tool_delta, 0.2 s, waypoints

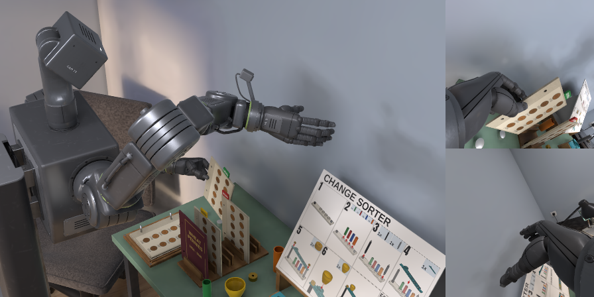R 178 813 1318, 81 27 52, 55 -5 -83, 81, tips 13 -10 103, 18 89 104, 3 90 105, -11 90 102, -24 88 86. L -65 1321 1814, 56 7 -82, -82 -6 -57, 0, tips 13 -33 104, 20 -45 105, 6 -45 104, -8 -33 49, -18 -33 44. Base. Camera 2208, -1 56 83, 100 2 0

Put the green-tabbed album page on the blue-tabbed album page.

R500500500 L499526483499500483500t502484493i498509496m499507496r500499499l500499499 B500500500
